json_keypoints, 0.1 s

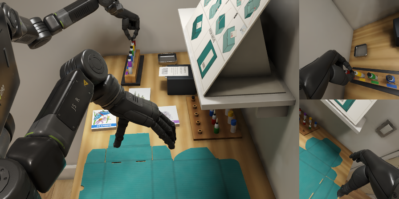R 407 -199 262, 0 0 -100, 100 0 0, 96, tips 15 -12 123, 21 106 124, 4 106 125, -13 107 122, -28 104 102. L 419 669 143, 0 0 -100, -89 -45 0, 0, tips 16 -36 124, 16 -58 125, 7 -45 65, -10 -42 57, -21 -41 52. Base. Camera 384 -882 807, 5 84 -54, 99 -9 -5
{"right": {"points": [406.6, -199.3, 381.6, 349.1, -199.1, 261.4, 465.1, -199.2, 261.8], "thumb": [14.9, -12.1, 123.1], "index": [21.1, 105.7, 124.2], "middle": [3.9, 106.3, 125.3], "ring": [-12.5, 106.7, 121.6], "little": [-28.1, 104.4, 102.2]}, "left": {"points": [419.0, 669.1, 262.7, 410.2, 664.5, 142.7, 428.5, 673.6, 142.8], "thumb": [16.1, -35.7, 124.1], "index": [16.0, -57.9, 125.1], "middle": [6.9, -44.5, 64.7], "ring": [-10.1, -42.3, 57.1], "little": [-21.5, -41.3, 52.3]}, "base": [0.0, 0.0, 0.000]}

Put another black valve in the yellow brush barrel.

{"right": {"points": [406.7, -199.2, 381.7, 349.1, -198.9, 261.5, 465.1, -199.0, 261.9], "thumb": [14.9, -12.0, 123.1]}, "left": {"points": [419.9, 666.6, 262.4, 411.1, 662.0, 142.4, 429.4, 671.0, 142.4], "thumb": [16.1, -41.7, 122.1], "index": [16.8, -52.1, 123.2], "middle": [6.9, -44.6, 64.6], "ring": [-10.4, -41.7, 57.6], "little": [-20.7, -40.8, 52.4]}, "base": [-0.1, 0.0, 0.000]}
